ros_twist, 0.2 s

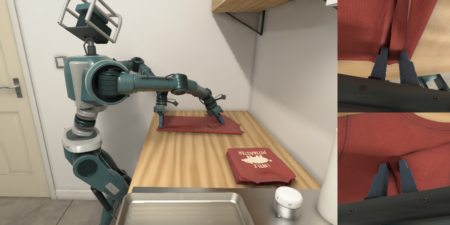R 714 -143 854, 50 -16 -85, -17 -98 9, 20. L 370 -11 851, -17 -22 -96, -56 -78 28, 20. Base. Camera -135 -1088 1329, 44 84 -32, 89 -46 -1

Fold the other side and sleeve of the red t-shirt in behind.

right_twist: {linear: {x: 0.001, y: 0.013, z: 0.001}, angular: {x: 0.07, y: -0.01, z: 0.00}}
right_gripper: {position: 0.020}
left_twist: {linear: {x: 0.007, y: 0.010, z: 0.000}, angular: {x: 0.16, y: -0.14, z: 0.00}}
left_gripper: {position: 0.020}
cmd_vel: {linear: {x: 0.000, y: 0.000}, angular: {z: 0.00}}
